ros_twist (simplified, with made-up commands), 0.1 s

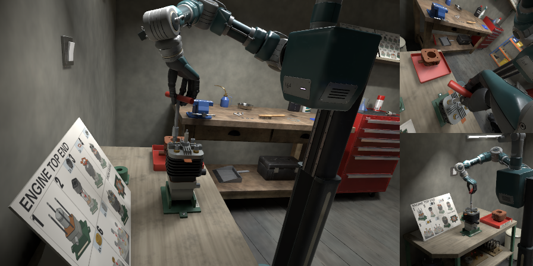R 466 -48 1139, 6 -1 -100, -83 -55 -5, 2, tips 17 38 124, 21 55 125, 3 56 126, -12 53 121, -27 61 109. Base. Camera 574 645 1265, -26 -92 -30, -97 23 12

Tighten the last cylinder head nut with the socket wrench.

twist: {linear: {x: 0.004, y: -0.003, z: -0.005}, angular: {x: -0.11, y: 0.02, z: -0.03}}
gripper: {position: 0.000}
thumb: {thumb_x: 0.000, thumb_y: 0.000, thumb_z: 0.000}
index: {index_x: 0.000, index_y: 0.000, index_z: 0.000}
middle: {middle_x: 0.000, middle_y: 0.000, middle_z: 0.000}
ring: {ring_x: 0.000, ring_y: 0.000, ring_z: 0.000}
little: {little_x: 0.000, little_y: 0.000, little_z: 0.000}
cmd_vel: {linear: {x: 0.000, y: 0.000}, angular: {z: 0.00}}
